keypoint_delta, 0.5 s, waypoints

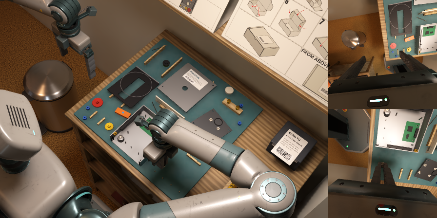R 33 1250 536, 0 100 0, 67 0 74, 10. L -256 1145 851, 0 100 -1, 74 0 -67, 128. Base. Camera 1331, 3 86 51, 100 -3 0

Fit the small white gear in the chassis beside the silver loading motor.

R394521583507499507493499492 L500500501 B500500500
